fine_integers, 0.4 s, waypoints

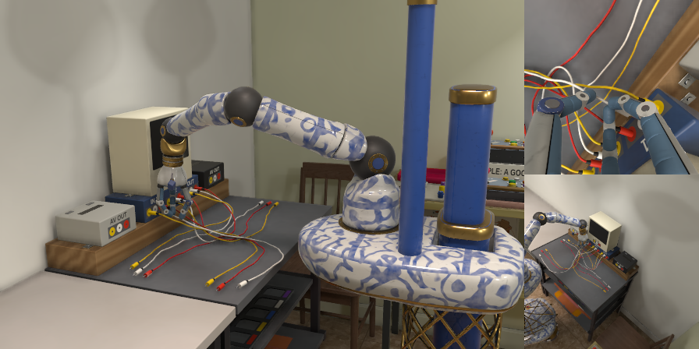R 658 -13 94, 10 0 -99, 99 1 10, 16, tips 0 -34 147, 7 -1 144, -7 0 144. Base. Camera -211 1329 608, 38 -89 -25, -92 -39 -2
65774,-1323,9439,21638,21755,1092,1600,0,-3418,14679,684,-89,14373,-691,-48,14360,0,0,0

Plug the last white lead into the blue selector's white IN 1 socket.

66405,-1275,9639,21819,21561,1081,1337,0,-3400,14620,-589,-310,13660,411,-157,13758,0,-16,-2
